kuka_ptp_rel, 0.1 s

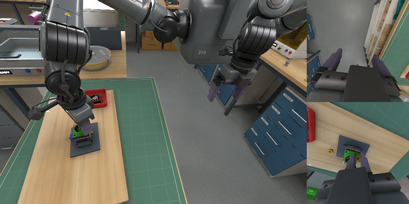R joints -3 118 -14 108 -64 21 -19, 352 -555 99, 0 0 -100, 77 64 0, 19. L joints 134 2 -105 115 -58 34 -152, 315 -58 181, 0 0 -100, 0 -100 0, 94. Torso joints 630. Base. Camera 665 -399 520, -70 15 -70, 15 99 7

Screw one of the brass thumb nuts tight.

R: PTP_REL {A1 0.67, A2 -1.47, A3 0.77, A4 -0.26, A5 -1.92, A6 -0.83, A7 11.59}
R: GRIP(0.0)
